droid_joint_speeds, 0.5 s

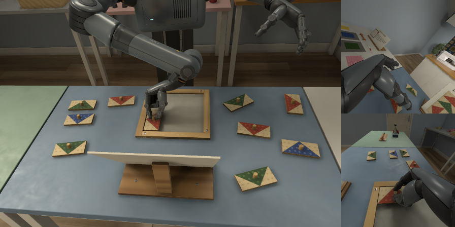R joints 90 29 -96 87 -102 106 26, 493 -72 30, 49 -17 -85, -48 -87 -10, 0, tips 17 35 124, 24 58 126, 6 44 68, -13 41 61. L joints -26 59 47 143 -125 66 -72, 461 312 271, 74 -50 -46, -52 -85 9, 96, tips 17 13 122, 29 -106 124, 6 -107 125, -18 -107 121. Torso joints 626. Camera 1103 20 620, -72 -4 -69, 1 100 -7

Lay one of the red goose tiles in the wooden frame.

[0.13, -0.02, -0.16, -0.02, 0.13, -0.13, 0.00, 1.00, 0.000, 0.000, 0.000, 0.000, 0.000, 0.000, 0.000, 0.000, 0.000, 0.000, 0.000, 0.000, 0.01, 0.01, 0.00, -0.01, 0.01, 0.01, 0.00, 0.00, 0.000, 0.000, 0.000, 0.000, 0.000, 0.000, 0.000, 0.000, 0.000, 0.000, 0.000, 0.000, -0.004]
